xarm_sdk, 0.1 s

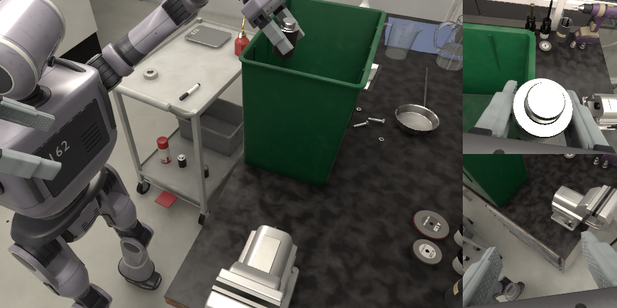R 351 -187 512, 49 53 -69, 72 -69 -2, 94. L 581 304 479, 75 -9 -66, -13 -99 -1, 54. Camera 739 -416 870, -27 64 -72, 92 39 0
right.set_servo_cartesian([351.0, -186.9, 511.7, -178.0, -46.0, 44.8])
right.set_gripper_position(850)
left.set_servo_cartesian([580.7, 304.1, 478.6, -179.4, -48.7, -7.9])
left.set_gripper_position(486)

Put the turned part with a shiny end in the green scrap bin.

right.set_servo_cartesian([350.2, -187.3, 512.1, -178.0, -46.0, 44.8])
left.set_servo_cartesian([576.3, 349.8, 464.5, -179.9, -43.7, -5.8])
left.set_gripper_position(395)
